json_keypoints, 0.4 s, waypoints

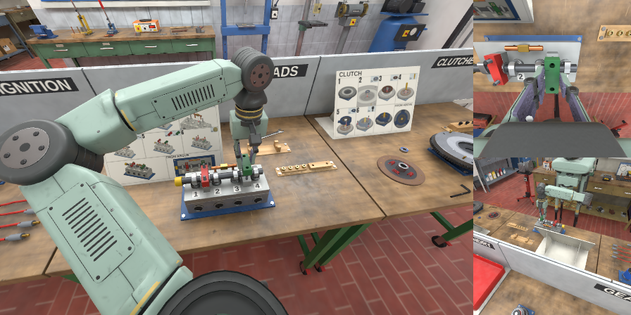R 603 -106 175, 0 1 -100, -2 -100 -1, 26. Base. Head -10 44. Camera 237 -14 544, 71 -12 -69, -17 -98 0
{"arm": {"points": [602.8, -106.7, 294.8, 603.3, -82.9, 175.0, 602.6, -128.4, 174.6]}, "base": [0.0, 0.0, 0.000], "head": [-0.174, 0.768]}

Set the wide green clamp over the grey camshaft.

{"arm": {"points": [602.8, -107.5, 284.0, 603.2, -96.4, 164.1, 602.9, -116.7, 163.9]}, "base": [0.1, 0.0, 0.000], "head": [-0.172, 0.767]}
